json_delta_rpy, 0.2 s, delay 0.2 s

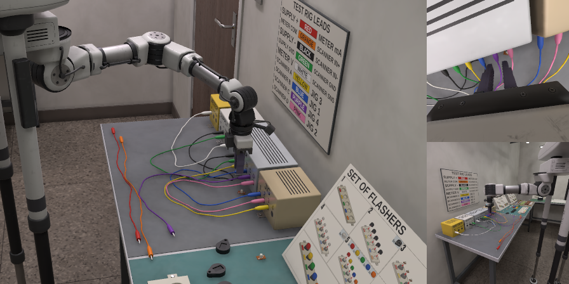R 686 -307 79, 1 -1 -100, -42 -91 1, 19. Base. Camera -253 -1430 946, 53 71 -47, 82 -58 5

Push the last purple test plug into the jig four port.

{"arm": {"position": {"x": -30.2, "y": -8.4, "z": -0.2}, "rotation": {"roll": 0.3, "pitch": 0.5, "yaw": -8.0}}}
